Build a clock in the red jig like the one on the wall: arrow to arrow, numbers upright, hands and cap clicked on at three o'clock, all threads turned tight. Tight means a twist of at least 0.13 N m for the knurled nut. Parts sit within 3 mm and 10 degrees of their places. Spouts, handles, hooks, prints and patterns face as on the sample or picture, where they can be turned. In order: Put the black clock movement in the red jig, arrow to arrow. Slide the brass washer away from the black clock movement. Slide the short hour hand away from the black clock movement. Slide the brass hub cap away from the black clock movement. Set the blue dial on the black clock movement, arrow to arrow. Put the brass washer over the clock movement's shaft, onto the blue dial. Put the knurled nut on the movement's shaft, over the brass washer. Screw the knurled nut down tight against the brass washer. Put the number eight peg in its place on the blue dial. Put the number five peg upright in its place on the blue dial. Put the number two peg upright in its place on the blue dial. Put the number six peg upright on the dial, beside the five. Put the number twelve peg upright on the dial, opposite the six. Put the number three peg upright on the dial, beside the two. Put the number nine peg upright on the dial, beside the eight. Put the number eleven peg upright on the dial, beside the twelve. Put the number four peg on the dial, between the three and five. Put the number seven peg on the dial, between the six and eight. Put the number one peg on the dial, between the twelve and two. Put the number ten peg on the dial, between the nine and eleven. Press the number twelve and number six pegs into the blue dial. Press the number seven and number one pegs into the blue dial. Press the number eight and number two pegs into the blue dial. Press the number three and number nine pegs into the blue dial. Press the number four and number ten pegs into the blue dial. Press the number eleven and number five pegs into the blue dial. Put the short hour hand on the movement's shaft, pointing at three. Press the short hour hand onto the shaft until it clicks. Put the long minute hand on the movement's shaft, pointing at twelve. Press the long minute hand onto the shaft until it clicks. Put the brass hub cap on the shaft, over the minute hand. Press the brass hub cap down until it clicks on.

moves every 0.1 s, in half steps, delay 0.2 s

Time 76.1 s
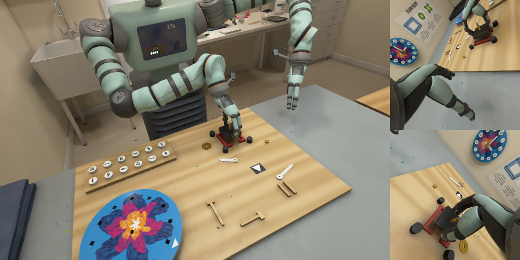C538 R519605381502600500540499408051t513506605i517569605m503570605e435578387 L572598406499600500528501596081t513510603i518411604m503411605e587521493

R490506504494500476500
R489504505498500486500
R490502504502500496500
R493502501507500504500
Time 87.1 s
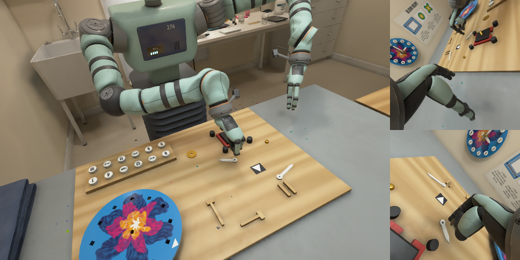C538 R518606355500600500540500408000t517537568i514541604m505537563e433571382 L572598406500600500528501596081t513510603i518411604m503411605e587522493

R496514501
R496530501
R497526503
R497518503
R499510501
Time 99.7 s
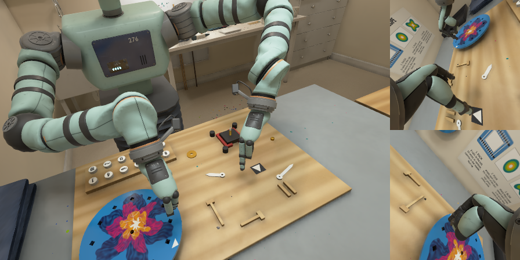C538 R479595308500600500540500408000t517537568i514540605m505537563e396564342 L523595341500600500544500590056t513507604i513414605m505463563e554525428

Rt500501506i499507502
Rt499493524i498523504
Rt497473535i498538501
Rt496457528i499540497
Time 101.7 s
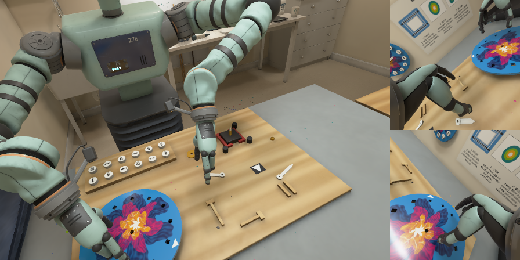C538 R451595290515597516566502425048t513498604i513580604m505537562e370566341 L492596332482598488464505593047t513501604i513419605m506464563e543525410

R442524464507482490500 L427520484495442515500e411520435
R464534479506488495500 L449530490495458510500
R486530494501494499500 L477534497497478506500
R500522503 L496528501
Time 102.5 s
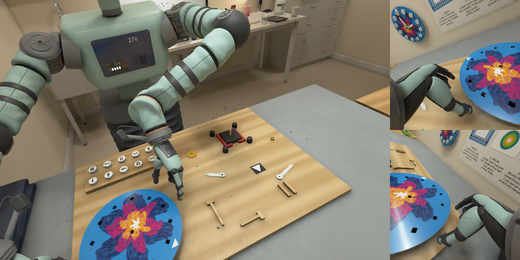C538 R435604279521594527578500438048t513498604i513580604m505537562e367568342 L472604326479594473422500562048t513502604i513419605m505463562e520533391

hold
hold
R504496504 L504498504
L505498506
L504496504
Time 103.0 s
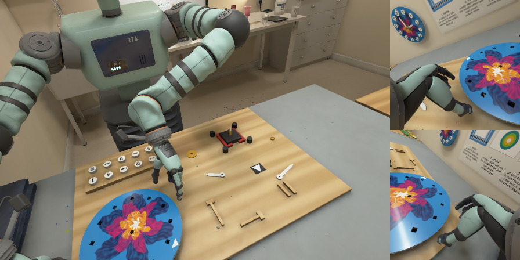C538 R435604279521594527578500438048t513498604i513580604m505537562e367568342 L472604326479594473422500562048t513502604i513419605m505463562e520533391

hold
hold
L501498501
R503504503 L501506501
R503514503 L501514501
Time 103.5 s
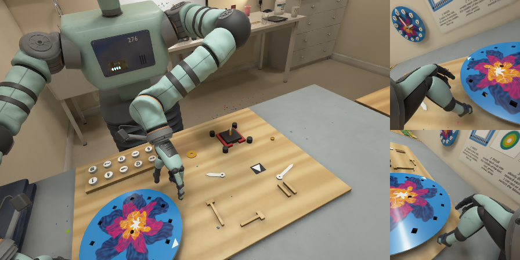C538 R436604279521594527578500438048t513498604i513580604m505537562e367568342 L473604326479594473422500562048t513502604i513419605m505463562e520533391

R501522501 L501522501
R501524501 L500524500500498500500
R504520504 L497520497
R508512509 L496514496
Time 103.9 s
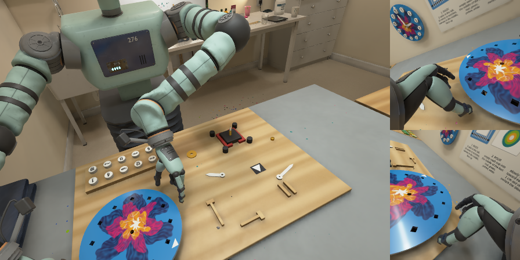C538 R436608279521594527578500438048t513498604i513580604m505537562e369570343 L473608326479594474422500562048t513502604i513419605m505463562e519537391

R510504513 L495504494
R508498514 L493498493
R507496513 L493496493
R507494510 L496494496
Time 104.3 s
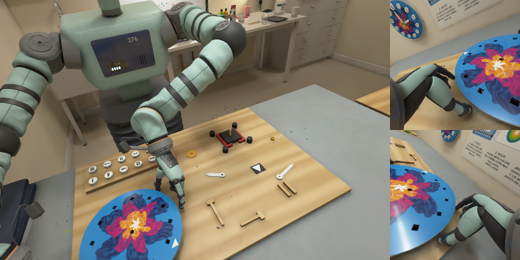C538 R437611281521594527578500438048t513498604i513580604m505537562e369572344 L472611324479594474421500562048t513502604i513419605m505463562e517539390

R504482507 L499482499
R504468507 L500468500
R505454511i501500501 L503456506499502501500i500501500
R508448520500502500500 L511448512499504501500t503500500e520464509
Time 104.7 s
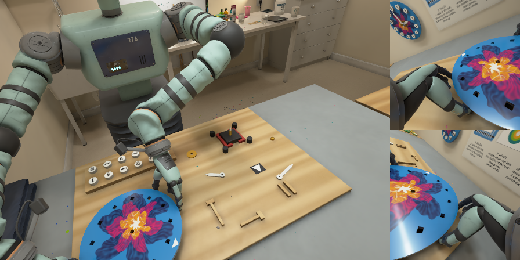C538 R438609282521594527578500437048t511498604i512581604m505537562e368571344 L471609323479594474421500562048t511502603i513419605m505463562e517537390

R519454540500510500500t503500500 L530456526500510500500
R531466562500516500500i502499500 L550468541500516500500t504500500
R539480576501518499500 L561480550500518500500
R541490585501518499500t503500500i502499500 L566490553500520500500t504500500i501501500
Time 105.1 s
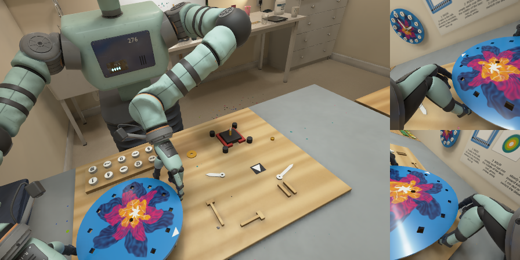C538 R440601286522594526576500435049t511498604i511581605m505537562e364570343 L474602325478594474424500565048t511502603i512419604m505463562e522531392

R543494586501520499500t504500500 L566494553500522500500i502501500
R543496586500520500500i502499501 L566496553500520500500t505500500e565492568
R543496586500520500500t504500500 L564496553500520500500i502500500e562490574
R543498586501520499500t504500500 L564496553500522500500e557494578
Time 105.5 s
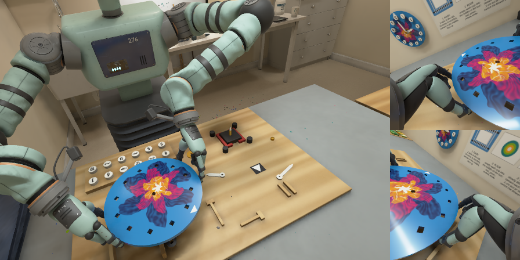C538 R449599304526594521564500423048t512498603i512581604m505537562e358572346 L490599338474594478436500577048t511502603i512420604m505463562e543528409

R546498586501520499500i502498500 L564498553500522500500t505500500e549492581
R547496585500520500500t504500500 L564496550500520500500
R547494588500520500500i502498500 L561496550500520500500t505500501
R546498589501520499500 L559498551500522500500
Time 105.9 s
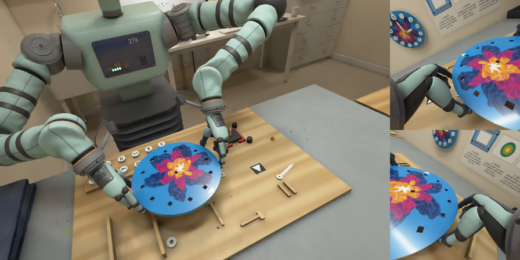C538 R459599322530594517551499414048t512498603i513581604m505537562e363576347 L504599349471594482449501586048t512502603i513419604m505463562e554526428

R547496588500520500500t504500500 L558496550500522500500
R548496586500520500500 L557496548500520500500i501500501
R548496586500520500500 L557496548501520501500t505499500
R550498588501520501500 L555496550503522500500
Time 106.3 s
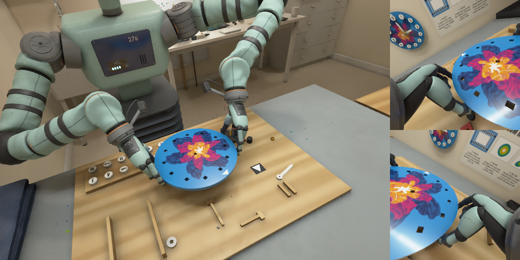C538 R469599341532594512537499407048t513498603i513581604m505537562e377582349 L518600360468594487463501593049t512503604i513419604m505463562e559523445

R550498588501522501500 L552496550501522499500e495466541
R550496588500522500500 L551496548500522500500e493466537
R547496585500520500500 L550496544500520500500e496484537
R546494581500518500500e586526573 L547494541500518500500i502501500e502508545
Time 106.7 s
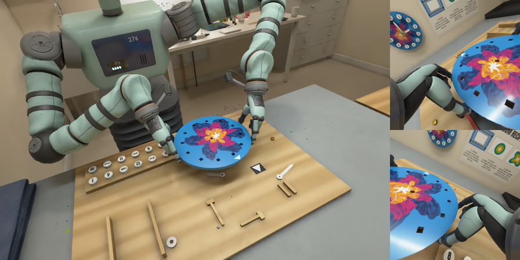C538 R479599359534594507521500402048t512498603i513580604m505537562e397590358 L531600371467594493478500598049t513502604i512419605m505463562e558517457

R540498572500516500500i501499501 L539494538500516500500i502502500
R535496560499514501500t505500501e559512563 L530494532500514500500
R527498546499510501500e546498537 L522496523500512500500t504499499
R519498532500508500500t505501500e531492518 L512496516500508500500t503499499
